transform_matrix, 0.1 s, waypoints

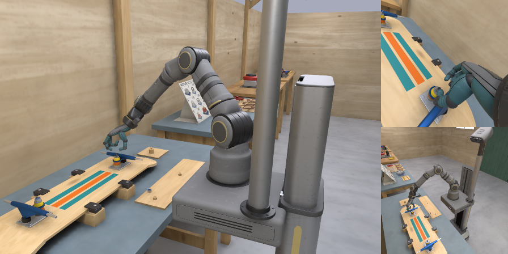R 544 -57 123, -9 24 -97, 94 34 0, 15, tips 14 20 91, 14 59 92, 6 36 62. Base. Camera -159 841 559, 37 -88 -29, -92 -39 1
matrix: -0.329 0.940 -0.087 0.544 0.909 0.340 0.240 -0.057 0.255 0.000 -0.967 0.123; gripper: 0.015; thumb: 0.014 0.020 0.091; index: 0.014 0.059 0.092; middle: 0.006 0.036 0.062
base: 0.000 0.000 0.000

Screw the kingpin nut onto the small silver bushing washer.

matrix: -0.329 0.940 -0.088 0.545 0.909 0.340 0.240 -0.057 0.255 -0.001 -0.967 0.134; index: 0.014 0.058 0.092; middle: 0.006 0.037 0.062
